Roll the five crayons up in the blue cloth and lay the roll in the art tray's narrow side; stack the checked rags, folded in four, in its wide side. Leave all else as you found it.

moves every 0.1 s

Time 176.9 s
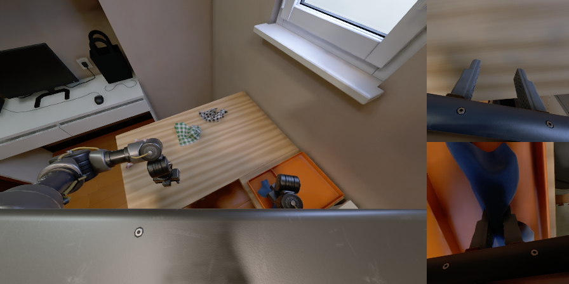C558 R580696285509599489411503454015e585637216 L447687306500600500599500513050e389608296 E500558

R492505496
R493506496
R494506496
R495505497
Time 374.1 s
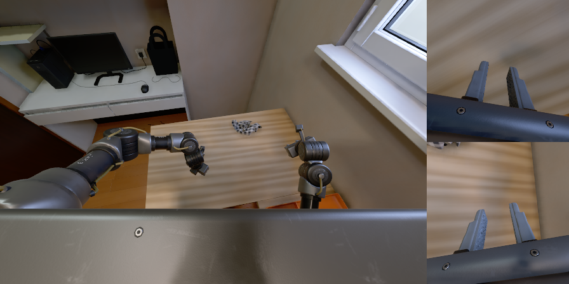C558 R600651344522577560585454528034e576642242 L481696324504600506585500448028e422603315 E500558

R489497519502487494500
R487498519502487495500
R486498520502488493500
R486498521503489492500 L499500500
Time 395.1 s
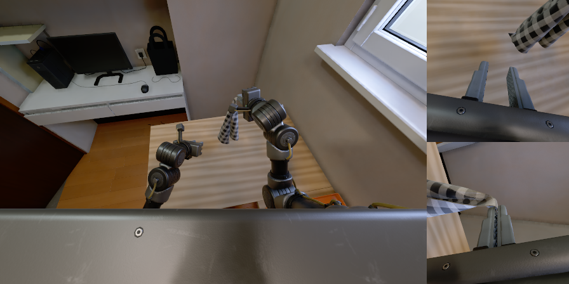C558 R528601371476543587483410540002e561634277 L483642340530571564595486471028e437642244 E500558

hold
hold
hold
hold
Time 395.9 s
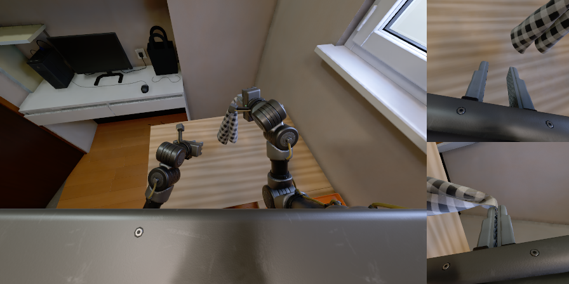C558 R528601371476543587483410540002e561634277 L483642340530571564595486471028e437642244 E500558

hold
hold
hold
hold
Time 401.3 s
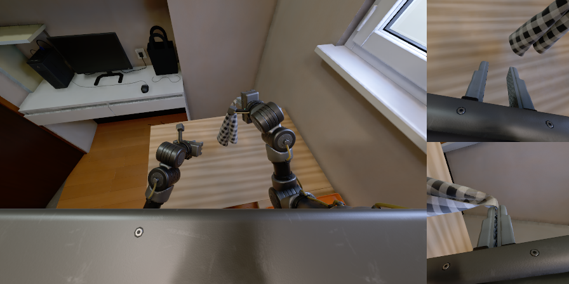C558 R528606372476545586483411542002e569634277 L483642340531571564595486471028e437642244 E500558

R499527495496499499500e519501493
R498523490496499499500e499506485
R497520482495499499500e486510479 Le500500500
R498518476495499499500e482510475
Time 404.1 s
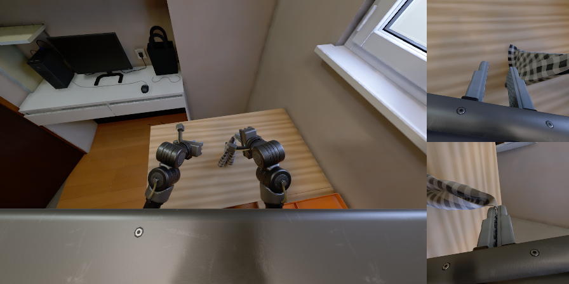C558 R527629342473562574478421558002e552641240 L483642340530571564595486471028e437642244 E500558

hold
hold
hold
hold
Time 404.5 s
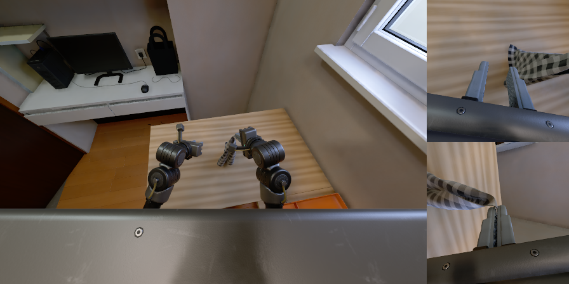C558 R527629342473562574478421558002e552641240 L483642340530571564595486471028e437642244 E500558

hold
hold
hold
hold
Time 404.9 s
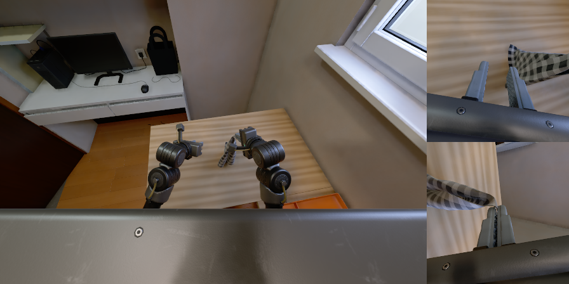C558 R527629342473562574478421558002e552641240 L483642340530571564595486471028e437642244 E500558

hold
hold
Le502500499
Le506500498
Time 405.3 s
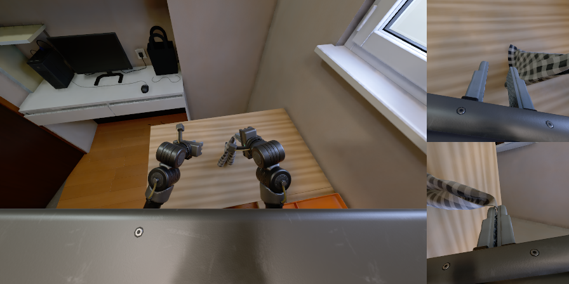C558 R527629342473562574478421558002e552641239 L483642340530571564595486471028e437642244 E500558

Le510500497
Le512500497
R500500500 L500501500500500500503e515500495
L499508499502503501500e522498485
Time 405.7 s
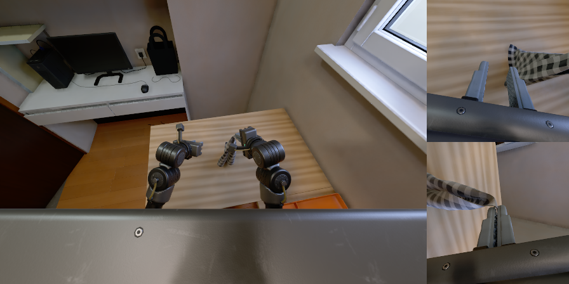C558 R527629342473562574478421558002e552641240 L483642340531571564594486470028e440642243 E500558

L498518498504505502504e526497478
L497530496505508502500e509498476
L495540495506509502500e490500478
L495544496506510502500e477500481
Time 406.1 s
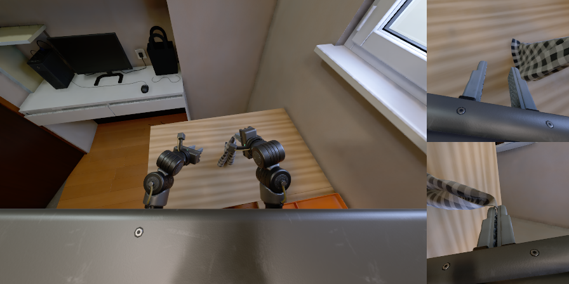C558 R527629342473562574478421558002e551641240 L482653339535567565591491461032e444642233 E500558

L496544498506510502500e476500486
L500541499506511500503e476500494
L503539498505512498500e476501501
L505537499505513497500e477501507
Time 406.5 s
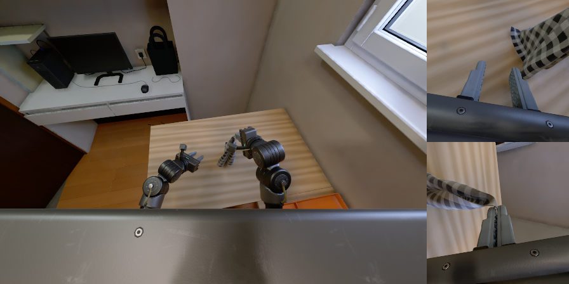C558 R527629342473562574478421558002e552641240 L482672338546561564583495445035e435642230 E500558

L505536500505513497500e480500511
L505534500505513497500e483500514
L505530500505513498500
L505523500504511498500
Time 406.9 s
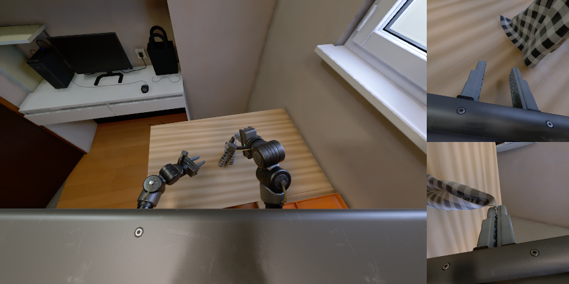C558 R527629342473562574478421558002e552641239 L484685338559555558572497430035e428642235 E500558

L504514500503509498500
L502507499
hold
L500500500500501500500
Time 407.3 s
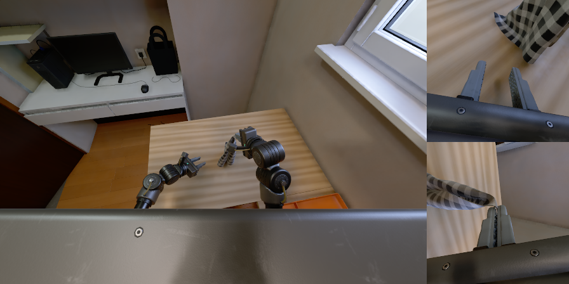C558 R527629342473562574478421558002e552641239 L485688338564553556567497426035e425642239 E500558

L500500500
L500500500500500500500
hold
hold
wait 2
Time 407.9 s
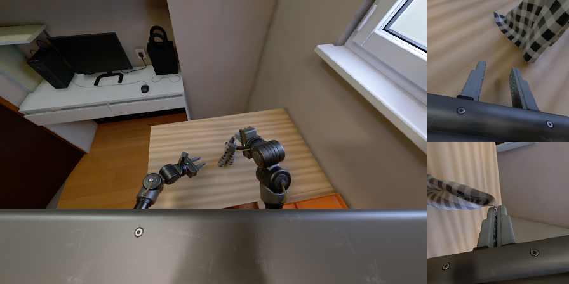C558 R527629342473562574478421558002e552641240 L485688338564553556567497426035e425642239 E500558

Re508501502
Re523503506
Re534503510
Re537502512
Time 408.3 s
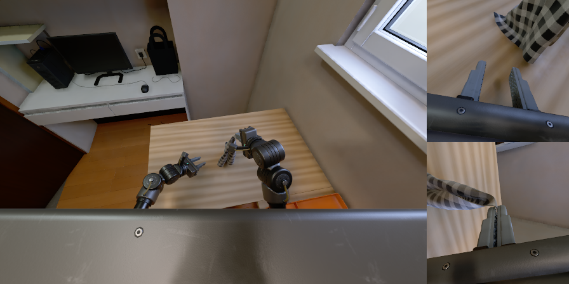C558 R527629342473562574478421558002e560642242 L485688338564553556567497426035e425642239 E500558

Re536500513
R498505499499499500500e534498511 L498500496
R497514498498499500500e527498505 L494499489
R496521497497499499500e521498502 L490499482499499501500
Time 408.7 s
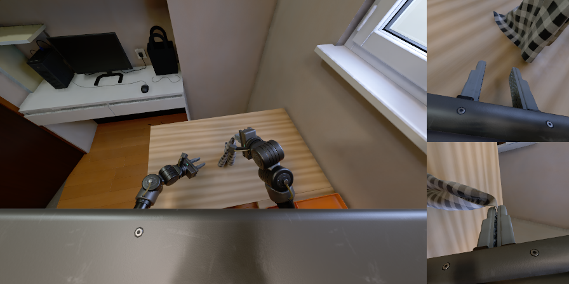C558 R527632342473563573478422559002e573642245 L484688336564553555567497426035e424641237 E500558

R495522496496499499500e524497506 L488499476499498501500
R491513496497498500500e490501495 L488500474500498501500
R489506494497497501500e429504469 L488500476500498501500
R488504489497497501500e411500461 L489500479
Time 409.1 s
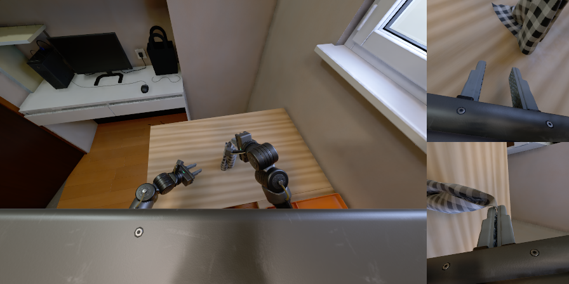C558 R523638340471566570476425561002e565642241 L478688326561555557569498427035e420640226 E500558

R487504485497497500500e445496474 L487501479500499501500
R487502484497497500500e488498489 L489502479501498501500
R487501484497496501500e507500497 L493501480501498502500
R485501484497496501500e508500498 L496502480500498502500
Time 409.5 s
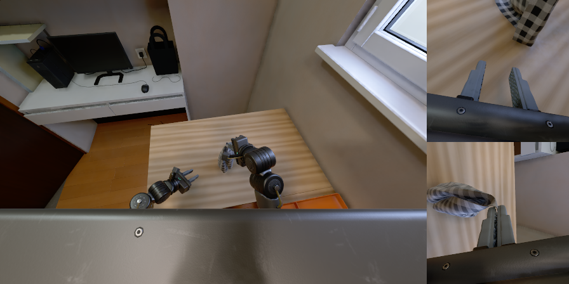C558 R519639334468568565474427563002e555641234 L475688318559555558570499429035e420638217 E500558

R482501483498496501500e502500497 L495502481500498501500
R479500483498496501500e498499496 L495502480
R478500483497496501500e495499495 L496501480500499500500
R479500483497495501500e495499496 L499501479499499501500
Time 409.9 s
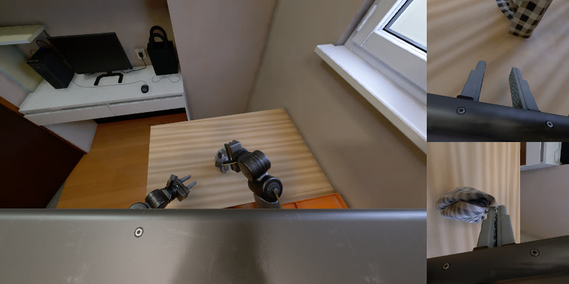C558 R512639328464570562471429564002e555641233 L473689311558556560572500430035e419636209 E500558

R482500483497495500500e496499497 L501501479
R482500483497495500500e494499497 L502502479499499500500
R482500484497496501500e492499496 L501502480
R484501487497496501500e489498493 L500501484499499500500
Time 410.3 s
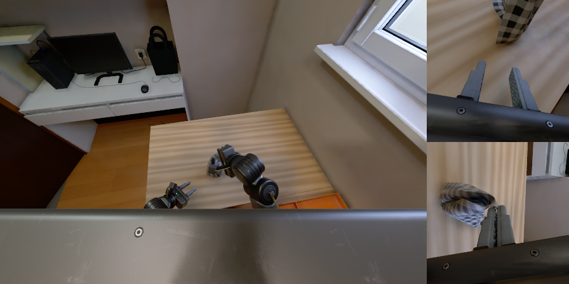C558 R503639321459572556467431565002e553641232 L473689301557557560573499432035e420633201 E500558

R488500490498497500500e486497492 L500501489499499500500
R493500494498498500500e488497493 L501501494
Re495499497
hold
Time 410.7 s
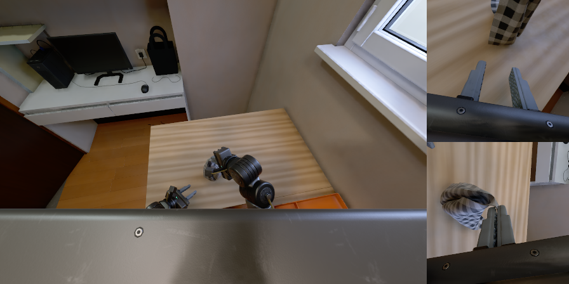C558 R500639318457573553466433566002e549640230 L473690298556558560573499432035e421631198 E500558

hold
R500500500
hold
hold
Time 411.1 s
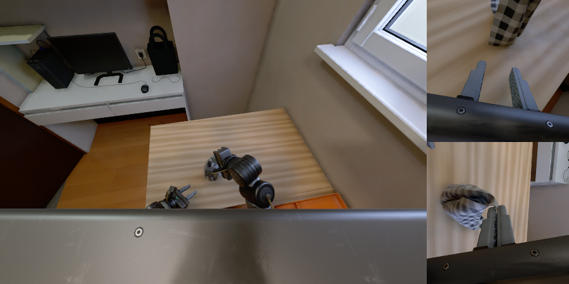C558 R500639318457574553466433566002e550640230 L474690298556558560573499432035e421631198 E500558

hold
hold
L500501505500505500500
L499502511500511501500
L497504520499517501500
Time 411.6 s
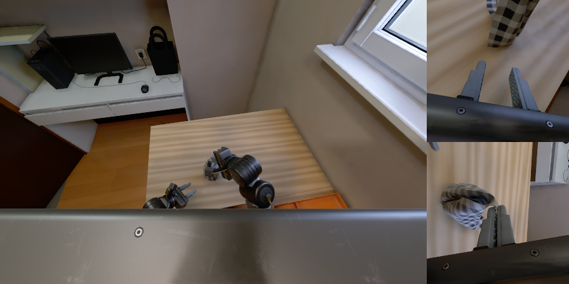C558 R500639318457573553466433566002e550640230 L473690301561558554566499425035e417633203 E500558

L497506526499519501500
L496507528499520502500
L497506526499520502500
L498506521499519502500
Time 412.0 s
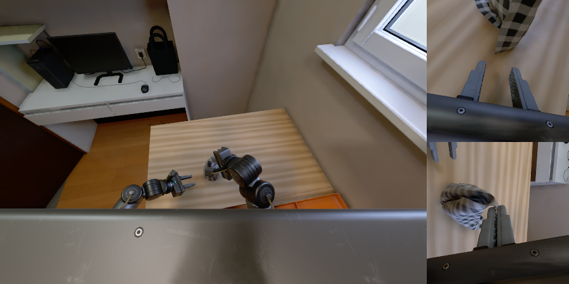C558 R501639318457574553466433566002e550640230 L472693312572560535544500410035e405636227 E500558

L499507518499518501500
L499508517500518501500
L499508517500518502500
L501508516500518502500
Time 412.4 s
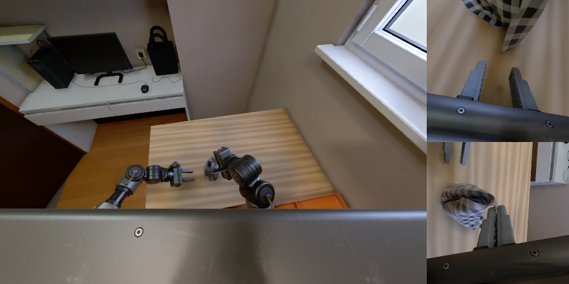C558 R501639318457573553466433566002e550640230 L472696319577561516520500402035e401635250 E500558

L502508513500517502500
L503508509500515501500
L504508505500514501500
L508508502500512501500
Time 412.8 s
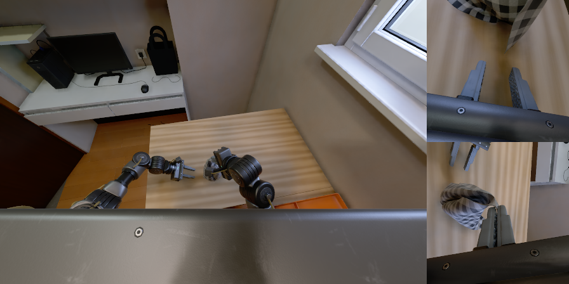C558 R500639318457573553466433566002e550640230 L473700322578563499499500400035e403632268 E500558

L511509500500510502500
L514510499500508502500
L515509499500507501500
L514507498500506501500
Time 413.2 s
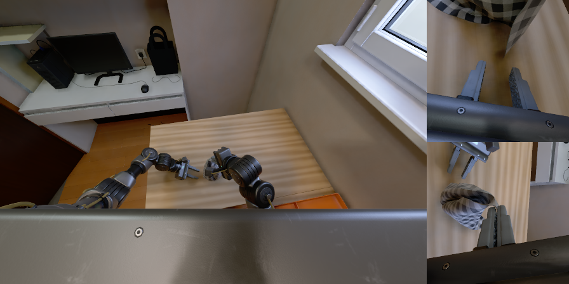C558 R500639318457574553466433566002e550640230 L479704322577564491487500401035e409630278 E500558

L509505499500505501500
L505503499
hold
hold
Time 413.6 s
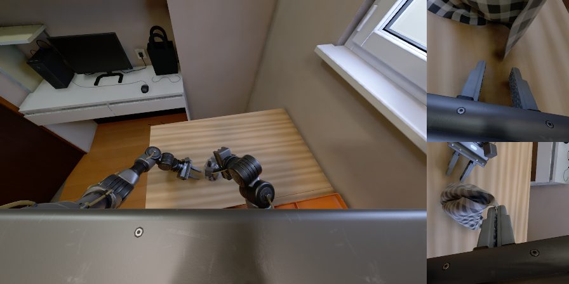C558 R500639318457573553466433566002e550640230 L481705322576564488484500401035e412629281 E500558

hold
hold
L504501499
L508502497
L512502493
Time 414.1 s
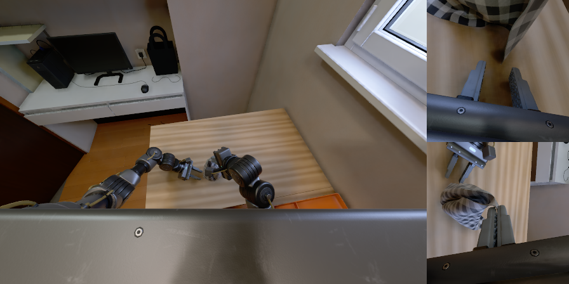C558 R500639318457574553466433566002e550640230 L482705321576564488484500401035e413630280 E500558

L515503492
L514503493
L511502495
L505501497
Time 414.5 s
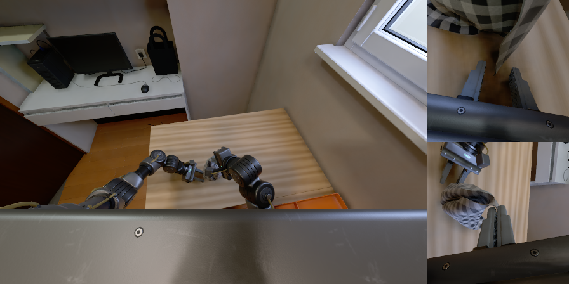C558 R500639318457573553466433566002e550640230 L488706318576564488484500401035e415632278 E500558

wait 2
L500500500500500500496
hold
L501500500
hold
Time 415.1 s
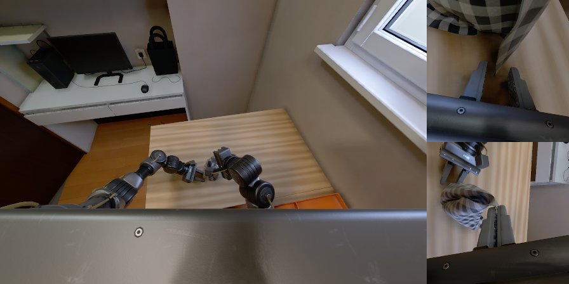C558 R500639318457573553466433566002e550640230 L488706318576564488484500401031e415632278 E500558

L501500499500500500496
hold
hold
hold
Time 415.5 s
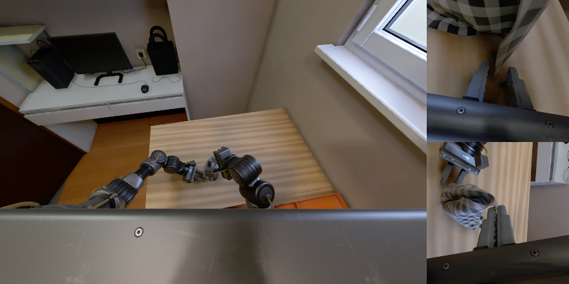C558 R500639318457573553466433566002e550640230 L488706318576564488484500401027e415632278 E500558

L500500500500500500496
hold
L500499500500500500496
hold
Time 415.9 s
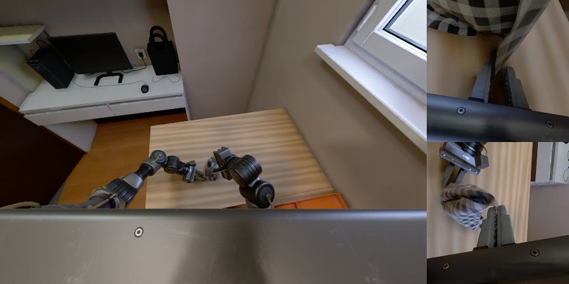C558 R500639318457573553466433566002e550640230 L488706318576564488484500401019e415632278 E500558

L500500500
hold
L500500500500500500496
hold
L500500500500500500496
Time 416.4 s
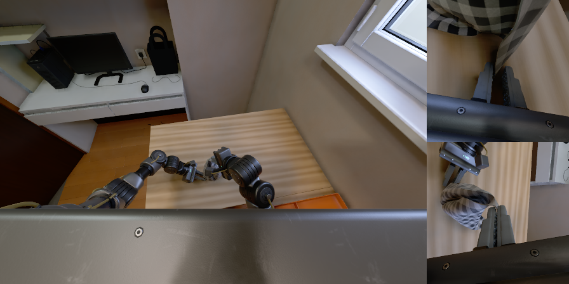C558 R500639318457573553466433566002e550640230 L488706318576564488484500401015e415632278 E500558

hold
L501500500500500500497
hold
L500500500500500500503
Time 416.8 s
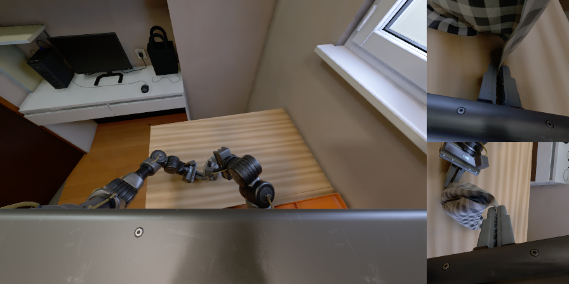C558 R500639318457573553466433566002e550640230 L488706318576564488484500401006e416632278 E500558

hold
L500500500500500500497
hold
hold
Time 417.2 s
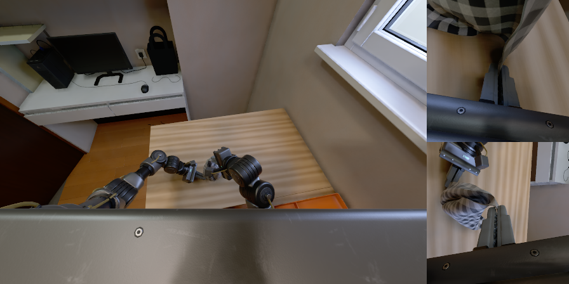C558 R500639318457573553466433566002e550640230 L488706318576564488484500401002e416632278 E500558

L500499500500500500497
hold
L500500499
L500500499500500500506
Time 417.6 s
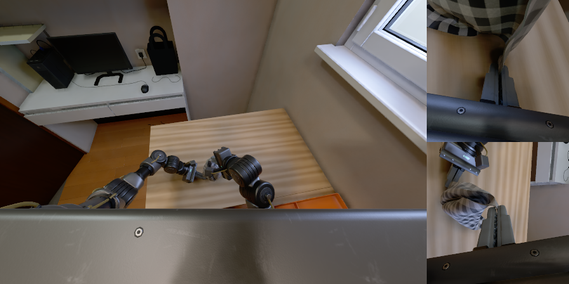C558 R500639318457573553466433566002e550640230 L488706318576564488484500401002e415632278 E500558

hold
hold
hold
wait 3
Le493496505
